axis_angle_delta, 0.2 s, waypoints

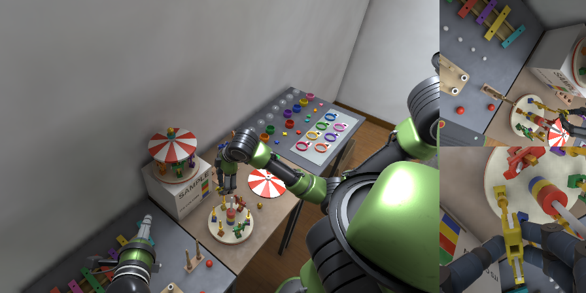R 513 2 148, -5 24 -97, -90 41 15, 10, tips 0 -13 145, 12 13 146, -12 14 146. L 437 368 337, 52 -27 -81, 44 -73 52, 126, tips 0 75 145, 12 -74 147, -12 -74 147. Base. Camera 123 457 934, 48 -53 -70, -75 -67 0

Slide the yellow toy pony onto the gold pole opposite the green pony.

right position: -0.1 -0.3 -2.3; rotation: -0.44 -0.89 -0.09 1.3; gripper: 0.0; thumb: 0.0 1.0 -0.4; index: 0.0 -0.9 -0.4; middle: 0.0 -0.9 -0.3
left position: 0.0 0.0 0.0; rotation: 0.90 -0.44 0.00 0.1
base: 0.0 0.0 0.0
